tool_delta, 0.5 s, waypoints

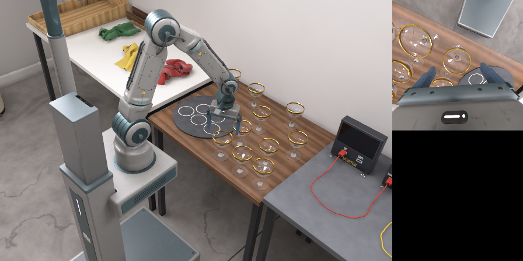R 139 1063 1258, 0 100 0, -95 0 31, 110. Base. Camera 1220, 2 65 76, 100 -3 0

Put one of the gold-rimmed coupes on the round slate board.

R500498554500500498500 B500500500
